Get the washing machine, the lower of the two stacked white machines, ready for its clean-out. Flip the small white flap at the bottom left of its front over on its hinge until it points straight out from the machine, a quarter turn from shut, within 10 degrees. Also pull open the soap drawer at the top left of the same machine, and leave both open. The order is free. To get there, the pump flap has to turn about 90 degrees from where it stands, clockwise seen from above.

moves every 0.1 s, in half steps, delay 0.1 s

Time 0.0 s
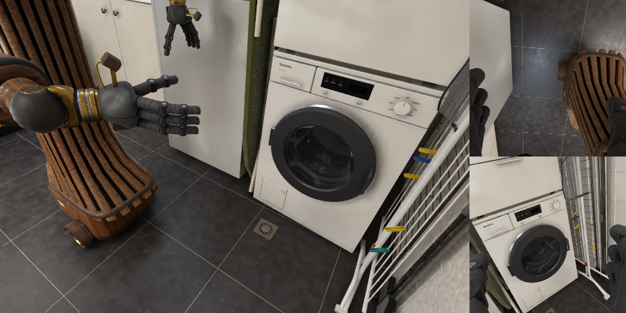C538 R477559368591507542540515410126t500425645i523574647m500574647r477574647e355543392 L455571506500600500445500416126t500576645i523426647m500426647r477426647e422505585

hold
Li500498499r500498499
Li500490495r500490495
Li500486493r500486493
Li500480489r500480489
Li500485491r500485491
Li500487491r500487491
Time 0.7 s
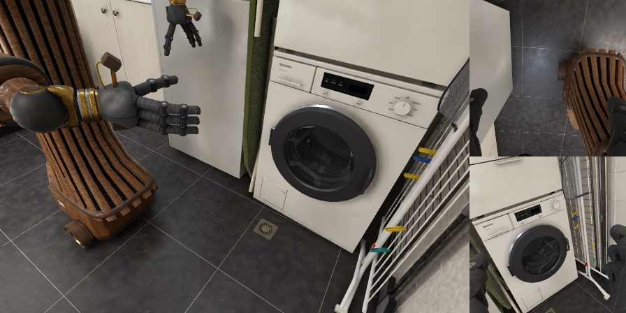C538 R477559368591507542540515410126t500425645i523574647m500574647r477574647e355543392 L455571506500600500445500416126t500576645i523407637m500426647r477407637e422505585

Li500491492r500491492
hold
Lt500499500i500496497m500501500r500496497
L513500496503502496500t500491500m500509500
R502500498 L532500489507508491500t500488500m500512500
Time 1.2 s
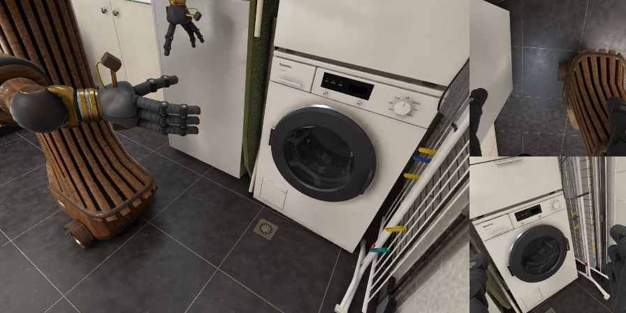C538 R477559368591507542540515410126t500425645i523574647m500574647r477574647e355543392 L456571506501600501444501417126t500573645i523397629m500429647r477397629e420507584

R507498497 L551500483511512483500t500489500m500511500
R507498495 L566498480513514480500t500491499m500511499
R507500495 L572498476517514478500t500492500m500511500
R509500493 L575500475518516476500t500493500m500511500
R509500493 L577500475518516476500t500494500m500512500
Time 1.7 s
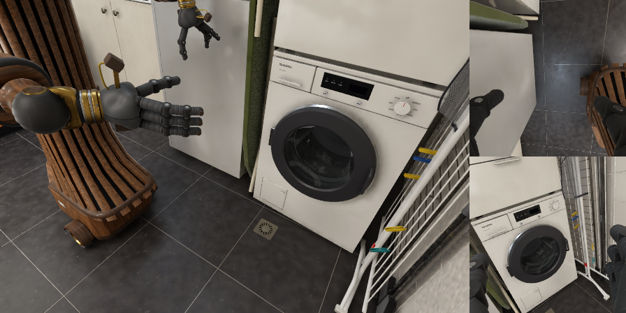C538 R479559366591507542540516410126t500425645i523574647m500574647r477574647e357542391 L474571500520597512436522426094t500559645i523397629m500447647r477397629e409533558

R509498495 L579500475518516476500t500493499m500512496
R509498495 L579500475518518476500t500493500m500512492
R509500493 L579500475518518474500t500492500m500513485
R511500494 L577500475518516474500t500491499m500511488
R511498494 L577500475518516474500t500491496m500510492
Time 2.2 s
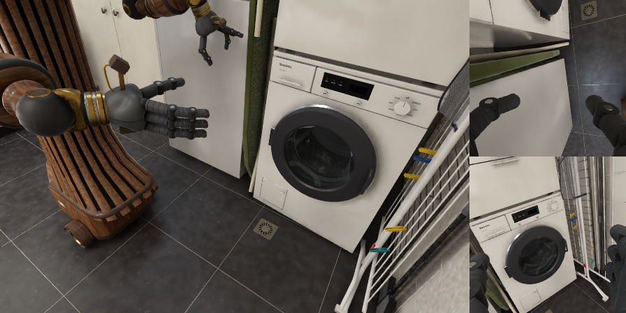C538 R482559365591507542540515410126t500425645i523574647m500574647r477574647e360541390 L496571493542588522433547443064t500550645i523397629m500467634r477397629e408543533

R509498493 L579500475516518474500t500490492m500510497
R509498493 L578502477516518474500t500491489m500509499
R511500494 L578502477518518474500t500487487m500506500
R511500494 L578500477518518474500t500489490m500505500
R509498493 L579500475516518476500t500491494m500505500
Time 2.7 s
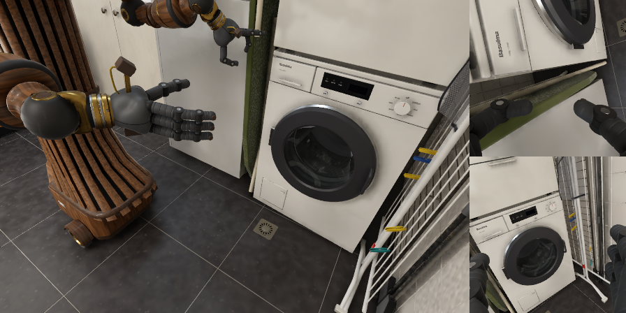C538 R485559363591507542540516410126t500425645i523574647m500574647r477574647e364540388 L519571487565572526438569463036t500532631i523397629m500478631r477397629e412546520

R509500493 L580502476516518476500t500494498
R507500495 L578502477516516474500t500495500
R507498497 L576502479516516474500t500493501
R507498497 L567500482513516478500
R507498497 L553500486511514483500t500495500
